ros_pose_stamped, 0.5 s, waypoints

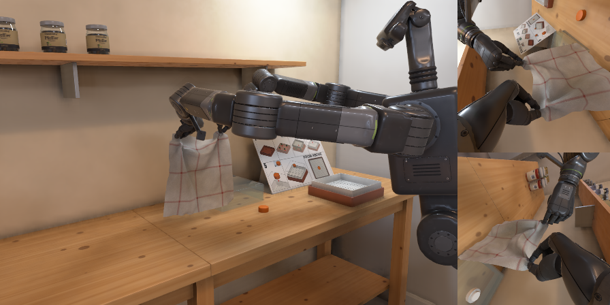R 673 63 1005, 57 -18 -80, 29 96 0, 0, tips 15 40 123, 17 54 124, 6 45 63, -10 43 56, -22 42 51. L 724 227 1003, 83 -8 -55, 10 99 0, 0, tips 15 -39 126, 20 -51 126, 7 -45 63, -10 -43 56, -22 -42 51. Base. Camera -83 1072 1156, 58 -80 -18, -81 -58 -2
right_pose: {position: {x: 0.6726, y: 0.0628, z: 1.0047}, orientation: {x: 0.141, y: 0.939, z: -0.048, w: 0.311}}
right_gripper: {position: 0.0000}
right_thumb: {thumb_x: 0.0151, thumb_y: 0.0404, thumb_z: 0.1231}
right_index: {index_x: 0.0166, index_y: 0.0542, index_z: 0.1240}
right_middle: {middle_x: 0.0064, middle_y: 0.0452, middle_z: 0.0627}
right_ring: {ring_x: -0.0104, ring_y: 0.0432, ring_z: 0.0558}
right_little: {little_x: -0.0219, little_y: 0.0418, little_z: 0.0512}
left_pose: {position: {x: 0.7238, y: 0.2267, z: 1.0034}, orientation: {x: 0.045, y: 0.880, z: -0.024, w: 0.473}}
left_gripper: {position: 0.0000}
left_thumb: {thumb_x: 0.0154, thumb_y: -0.0385, thumb_z: 0.1257}
left_index: {index_x: 0.0197, index_y: -0.0509, index_z: 0.1257}
left_middle: {middle_x: 0.0065, middle_y: -0.0449, middle_z: 0.0631}
left_ring: {ring_x: -0.0096, ring_y: -0.0428, ring_z: 0.0565}
left_little: {little_x: -0.0217, little_y: -0.0417, little_z: 0.0512}
base: {forward: 0.0000, left: 0.0000, turn_left: 0.000}

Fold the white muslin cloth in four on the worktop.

right_pose: {position: {x: 0.6727, y: 0.0629, z: 1.0049}, orientation: {x: 0.141, y: 0.938, z: -0.047, w: 0.313}}
right_thumb: {thumb_x: 0.0159, thumb_y: 0.0481, thumb_z: 0.1200}
right_index: {index_x: 0.0175, index_y: 0.0481, index_z: 0.1217}
right_middle: {middle_x: 0.0063, middle_y: 0.0444, middle_z: 0.0634}
right_ring: {ring_x: -0.0107, ring_y: 0.0435, ring_z: 0.0555}
right_little: {little_x: -0.0214, little_y: 0.0417, little_z: 0.0512}
left_pose: {position: {x: 0.7237, y: 0.2267, z: 1.0030}, orientation: {x: 0.044, y: 0.878, z: -0.025, w: 0.475}}
left_thumb: {thumb_x: 0.0154, thumb_y: -0.0485, thumb_z: 0.1227}
left_index: {index_x: 0.0177, index_y: -0.0428, index_z: 0.1227}
left_middle: {middle_x: 0.0065, middle_y: -0.0436, middle_z: 0.0672}
left_ring: {ring_x: -0.0099, ring_y: -0.0416, ring_z: 0.0590}
left_little: {little_x: -0.0207, little_y: -0.0405, little_z: 0.0537}
base: {forward: 0.0001, left: 0.0001, turn_left: 0.000}
